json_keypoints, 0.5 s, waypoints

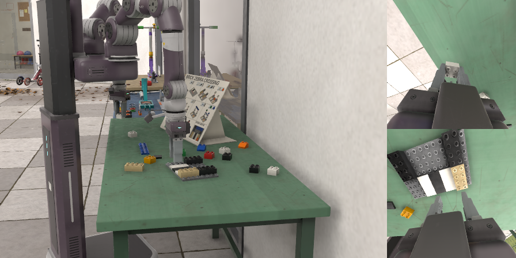R 113 -529 69, 0 0 -100, -24 -97 0, 49. L 214 294 68, 0 1 -100, 57 -82 0, 31. Base. Camera -527 -1819 480, 47 86 -22, 88 -48 0
{"right": {"points": [113.1, -529.0, 188.7, 121.6, -495.7, 68.7, 105.1, -562.2, 68.7]}, "left": {"points": [213.9, 292.8, 188.0, 228.6, 272.9, 67.9, 200.1, 314.5, 68.1]}, "base": [0.0, 0.0, 0.000]}

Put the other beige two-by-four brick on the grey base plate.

{"right": {"points": [12.1, -395.9, 168.6, 31.4, -366.4, 48.9, -7.3, -422.9, 48.3]}, "left": {"points": [213.1, 293.1, 188.0, 219.3, 285.7, 68.0, 208.0, 302.2, 68.0]}, "base": [0.0, -0.1, 0.000]}
